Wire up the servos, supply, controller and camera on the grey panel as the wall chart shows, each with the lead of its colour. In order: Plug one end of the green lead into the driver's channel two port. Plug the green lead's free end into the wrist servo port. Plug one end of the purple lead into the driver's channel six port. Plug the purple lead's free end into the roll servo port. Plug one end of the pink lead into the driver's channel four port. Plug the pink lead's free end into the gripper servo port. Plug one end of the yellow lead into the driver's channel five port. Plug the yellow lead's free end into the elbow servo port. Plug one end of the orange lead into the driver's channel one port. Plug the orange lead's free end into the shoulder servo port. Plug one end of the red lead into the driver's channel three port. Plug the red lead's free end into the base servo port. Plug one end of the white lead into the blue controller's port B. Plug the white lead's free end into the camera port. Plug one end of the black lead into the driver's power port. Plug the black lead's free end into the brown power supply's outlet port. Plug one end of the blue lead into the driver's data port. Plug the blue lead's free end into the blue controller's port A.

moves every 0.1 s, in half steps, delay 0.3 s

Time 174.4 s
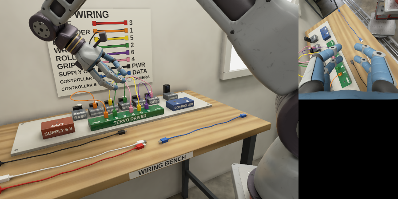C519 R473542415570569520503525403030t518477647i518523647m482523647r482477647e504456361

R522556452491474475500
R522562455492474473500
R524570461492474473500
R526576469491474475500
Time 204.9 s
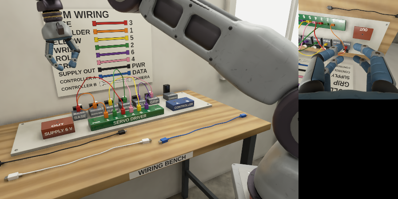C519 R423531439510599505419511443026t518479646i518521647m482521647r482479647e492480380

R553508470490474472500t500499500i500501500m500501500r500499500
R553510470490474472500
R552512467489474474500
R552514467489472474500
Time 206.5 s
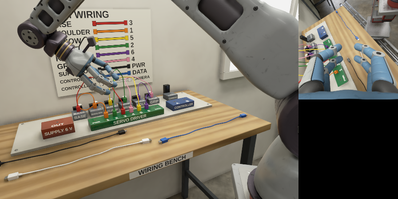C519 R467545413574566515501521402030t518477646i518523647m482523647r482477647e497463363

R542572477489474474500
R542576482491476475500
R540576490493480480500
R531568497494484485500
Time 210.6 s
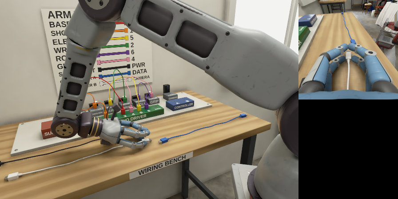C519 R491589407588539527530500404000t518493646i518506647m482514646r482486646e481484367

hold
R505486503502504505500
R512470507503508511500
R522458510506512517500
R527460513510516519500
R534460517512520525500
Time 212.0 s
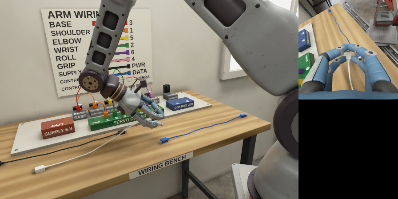C519 R505575413574566513498522402000t518495645i518504645m482513646r482488646e506459370

R540490522513524530500
R539490524513524530500
R540490527514522528500
R541490529514522528500
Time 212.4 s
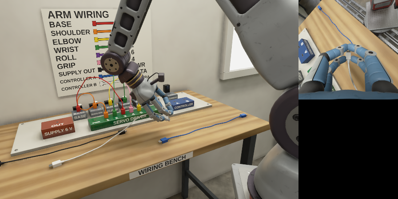C519 R513573418560580509477528407000t518495645i518504645m482513646r482488646e519450369

R540492531513522530500
R541492534515522531500
R542494537515522531500
R540494543513522530500
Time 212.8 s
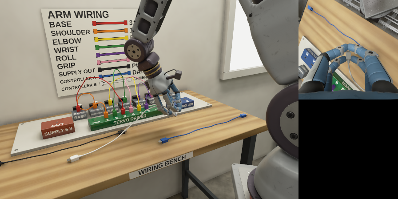C519 R521571423543590509456530415000t518495645i518504645m482513646r482488646e532443368

R542496548513522530500
R541496554513522530500
R541496559513522530500
R540498568513522530500
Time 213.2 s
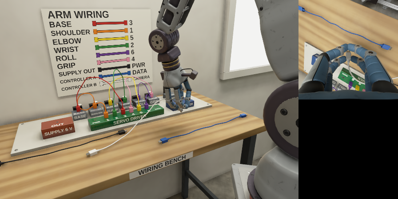C519 R529570431524596513437526427000t518495645i518504645m482513646r482488646e544439366

R540500577516522529500
R537504591514522528500
R532506600512520527500
R523512604511516522500
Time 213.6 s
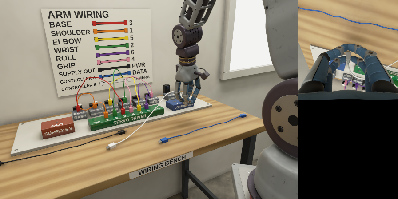C519 R537569444506598519421516440000t518495645i518504645m482513646r482488646e552439369

R511516597509512516500
R499520584506508510500
R494522565503504506500
R490520543503502504500
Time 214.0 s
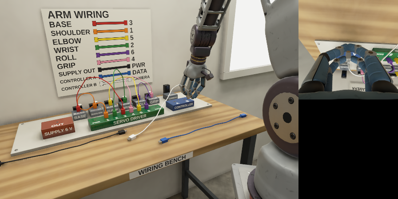C519 R543571464491596528412505453000t518495645i518504645m482513646r482488646e558443379

R492516527
R495508513
hold
hold
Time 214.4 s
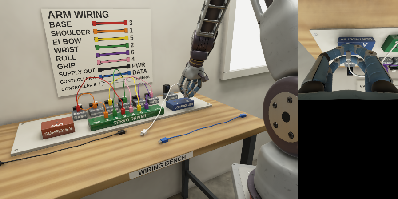C519 R543575478487594531410501457000t518495645i518504645m482513646r482488646e558450390

hold
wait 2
R502504501500502500500
R503508499499502502500
R503510499
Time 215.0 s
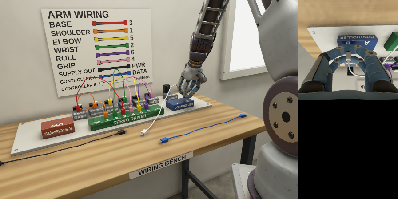C519 R542576480487594532410502457000t518495645i518504645m482513646r482488646e558452391

R500510500
R500512500
R498510499496500498500
R500508500489500494500
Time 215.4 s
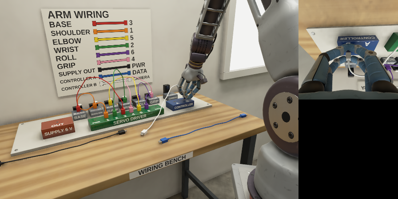C519 R542577480486594531409501458000t518495645i518504645m482513646r482488646e558452392

R500506500483500493500
R501508498482500492500
R501512498486500492500
R499516497491500495500
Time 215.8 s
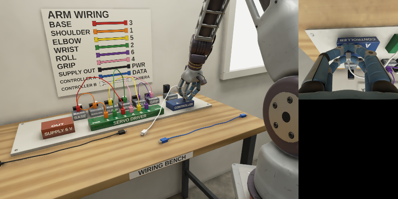C519 R542579480488595529409501458000t518495645i518504645m482513646r482488646e557453394

R501518498
R502518496
R502520496
R500524496r500540473
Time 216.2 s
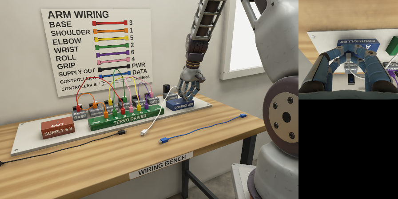C519 R542580480492598520409501458000t518495645i518504645m482513646r482488646e556456396

R500524496
Rm500460474
R501500498498500499500r500540474
hold
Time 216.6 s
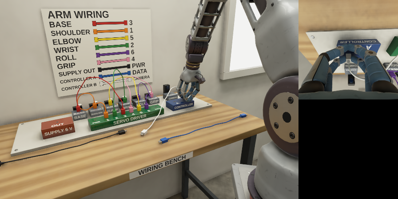C519 R542581480491597521409501458000t518495645i518504645m482513645r482488645e556456396

Rr500540473
Rm500459473
hold
hold
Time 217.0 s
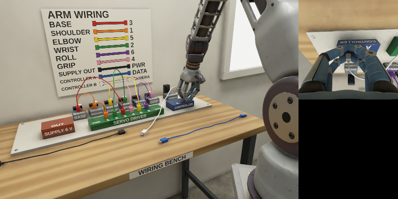C519 R542581480491597521409501458000t518495645i518504645m482513646r482488646e556456396

R500500500500500500500
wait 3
Rt500524484i500465474m500461475r500539475
Rt500513492i500479486m500474486r500526486
Rt500496499i500502498m500494497r500505497
Rt500487502i500514502m500505501r500494501
Rm500506501r500494501
Rm500506501r500494501
Rr500497501
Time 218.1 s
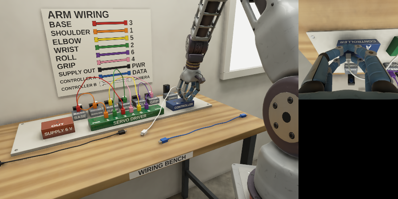C519 R542580480492597521409501458000t518493645i518504644m482513646r482487646e556456396

Ri500502500m500501500r500499500
R503498495m500499500
R510496478496500498500r500501500
R519490458
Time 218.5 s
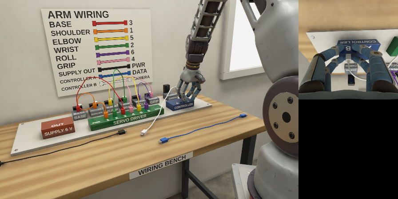C519 R542581480492597521409501458019t518482647i518517647m482519647r482481647e556456396

R526484441497502501500
R526476432493504501500t500498500i500502500m500502500r500498500
R512464432481512501500r500498500
R497456435470518500500t500498500i500502500
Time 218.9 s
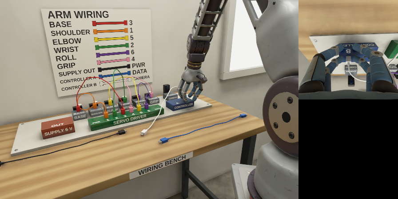C519 R544580475492598519409501458020t518482647i518518647m482519647r482481647e557454394

R483456443466520500500t500498500i500502500m500502500r500498500
R473462453465520501500t500498500i500502500m500502500r500498500
R462470461465522501500t500498500i500502500
R454478463465522501500i500502500m500502500
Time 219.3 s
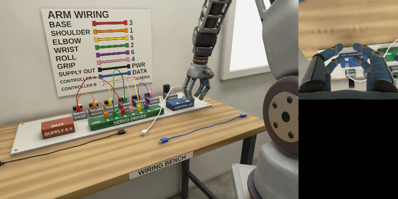C519 R547573461493599509406496465024t518480647i518520647m482520647r482480647e559447385

R447484464465520501500m500501500r500499500
R443488466465520501500
R439492469465520501500
R438496473465522501500
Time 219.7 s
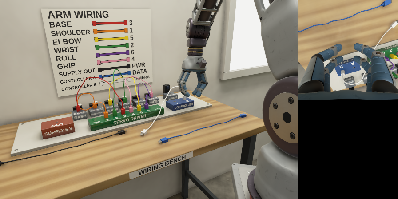C519 R540566451492599487402489482028t518478647i518522647m482522647r482478647e556447384

R438496473464522503500
R435498473464522503500
R435502473467520502500
R435504473467520502500
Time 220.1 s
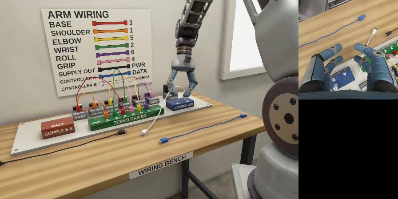C519 R527564444487593465401486500029t518478647i518523647m482523647r482477647e551451390

R438508473467522502500
R439512473465522501500
R440518472465522501500
R445524472467520502500
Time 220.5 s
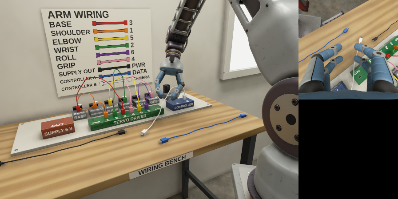C519 R514564438480582446402487518029t518478647i518523647m482523647r482477647e546458396

R451532473469520503500
R457536474471518502500
R467540477477516501500
R477536480481512501500
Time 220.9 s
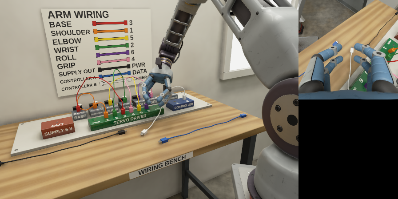C519 R501567432470567432407493535029t518478647i518523647m482523647r482477647e541466403

R487532486486510501500
R493522492
R497510496497502501500
hold
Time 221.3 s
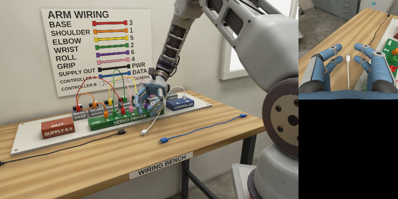C519 R493574427461554425411500546029t518478647i518523647m482523647r482477647e538474409

hold
hold
hold
R501508498t500501500i500499500m500499500r500502500
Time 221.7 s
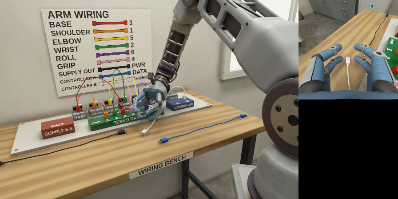C519 R492577425459551424412501548029t518478647i518523647m482523647r482477647e538476410

R502518496t500505499i500493498m500493498r500507498
R500526496502500501500t500501500i500498500m500498500r500501500
R500530496
R500532496m500502501
R502532496r500499500
R502528496503502499500
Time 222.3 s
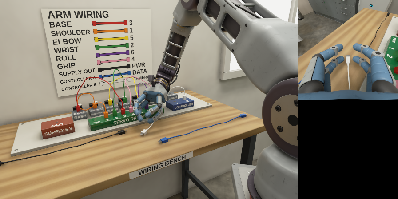C519 R492580425459551424412501548023t518480646i518519646m482519646r482481646e538478411

R501524498
R500518500
R500514500
R500506500
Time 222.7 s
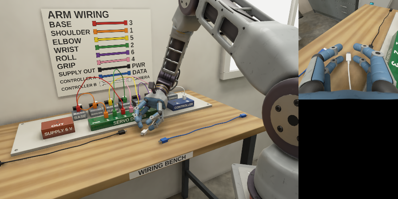C519 R493587424459551425412500548026t518479647i518521647m482520647r482479647e537481413

hold
Rt500502500i500498500m500498500r500502500
Rt500505500i500495500m500495500r500505500
Rt500505500
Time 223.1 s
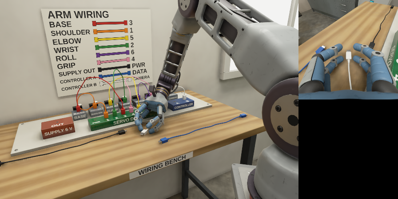C519 R493589424458552425413500549026t518479647i518521647m482520647r482479647e537482414

Rt500505500i500495500m500495500r500505500
Rt500505500i500495500m500495500r500505500
Rt500505500i500495500m500495500r500505500
Rt500505500i500495500m500499500r500501500
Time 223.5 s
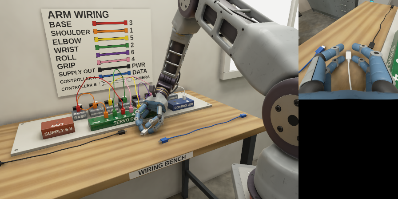C519 R493589424458552425413500549017t518483647i518516647m482516647r482483647e537482414

Rt500505500i500495500
Rt500505500i500495500r500500499
Rt500505500i500495500m500499499
Rt500501499i500498499m500496498r500503499
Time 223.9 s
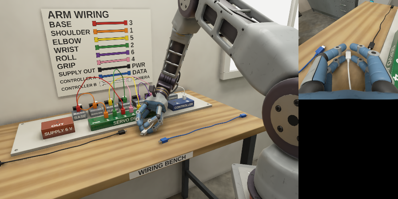C519 R493589424458552425413500549006t518490647i518511647m482515648r482485647e537482414

Rt500507496i500489494m500486494r500514495
Rt500517490i500475485m500472486r500528486
Rt500526483i500464473m500460474r500540474
Rt500526482i500463472m500459472r500541472
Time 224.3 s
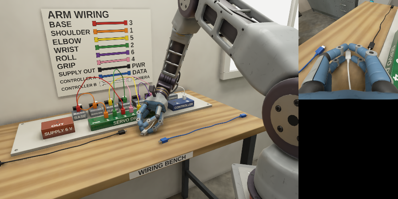C519 R493589424458552425413500549000t518493646i518507647m482514647r482485647e537482414

hold
hold
R503484504504496500500
R506466506511494501500
R510448510518490501500
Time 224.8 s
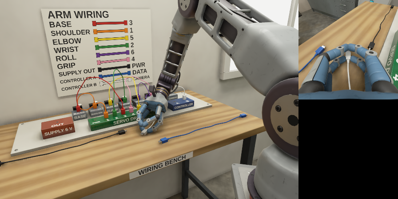C519 R493589424458552425413500549000t518496645i518505645m482512646r482487646e537482414

R513438514523488499500
R513428518529484498500
R514422521530482498500
R514422521532482499500
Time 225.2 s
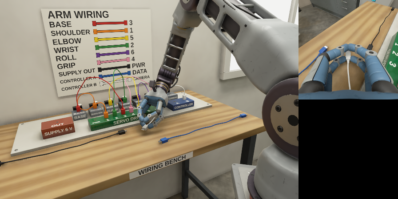C519 R494584425461557428411496545000t518496644i518505645m482512646r482487646e538477410

R514424521533482498500
R514426521535480499500
R513428523535480499500
R513430523533482498500
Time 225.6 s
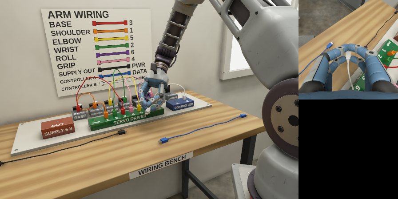C519 R497568430470572438406489533000t518496644i518505645m482512646r482487646e540463399

R512434525533482498500
R513436526535480499500
R514440528535480499500
R517442532535482499500
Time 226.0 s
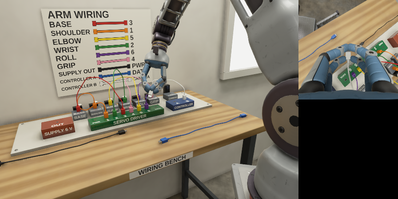C519 R500554435478586454403484516000t518496644i518505645m482512646r482487646e542451387

R518446537535482499500
R520450543535480499500
R519456549533480498500
R523462558533482498500
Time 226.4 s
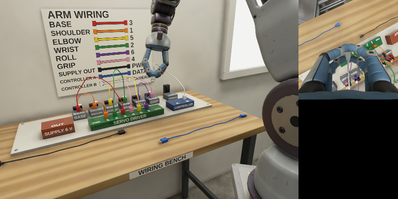C519 R503541442484595474402483498000t518496644i518505645m482512646r482487646e545444377

R526472569534482500500
R530484583534482500500
R533494593533482498500
R535504599530484498500
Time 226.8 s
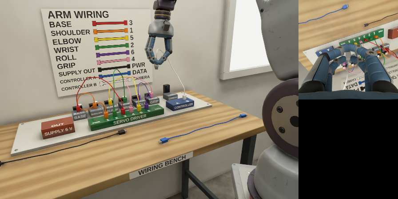C519 R508532453487599495403487480000t518496644i518505645m482512646r482487646e548440371

R537508603528486499500
R538512605523490499500
R539514604519492499500
R538522601513494501500
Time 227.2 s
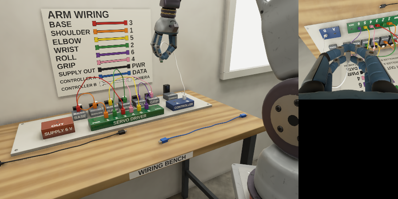C519 R514530472487598516406493466000t518496644i518505645m482512646r482487646e550442374

R536534597509496500500
R529560580506498501500
R521584557504498500500
R512600532
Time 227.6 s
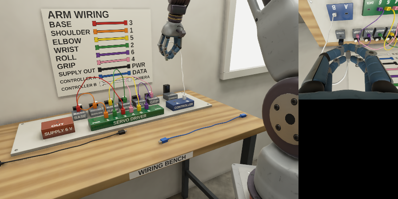C519 R522533493486595528409498459000t518496644i518505645m482512646r482487646e552449386

R503608515
R500606504
R499600502
R500584500
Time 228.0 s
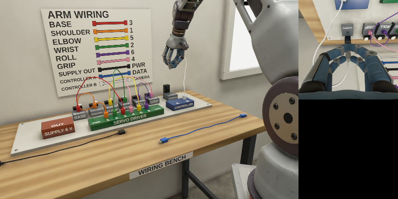C519 R527548506485594530410499457000t518496644i518505645m482512646r482487646e552459399

R500568500
R500546500
R500530500
R500514500
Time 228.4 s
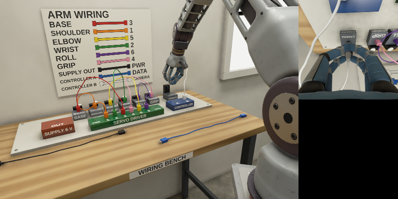C519 R527569507485594530410499457000t518496644i518505645m482512646r482487646e551465405

R500506500
hold
hold
hold
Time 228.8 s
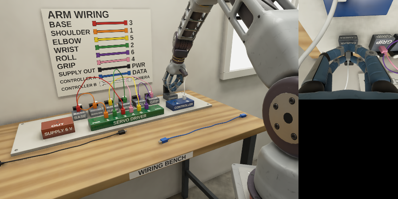C519 R527576507485594530410499457000t518496644i518505645m482512646r482487646e551468407

R497502501501500498500
R497504501
R496508500501500498500
R498510499
R498512499
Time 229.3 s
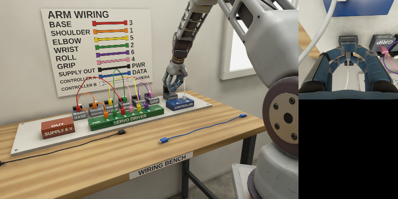C519 R527577507486594531410500457000t518496644i518505645m482512646r482487646e550468407

R502512501
R500510500
R500508500495500497500
R501506498484500491500
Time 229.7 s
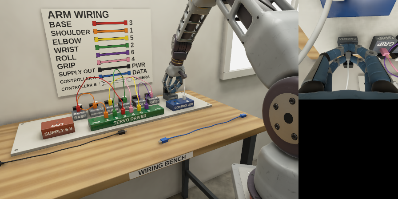C519 R527579507486594531410501457000t518496644i518505645m482512646r482487646e550469408

R502508496474500488500
R503510495471500486500
R504514493474500488500
R502516496486500492500
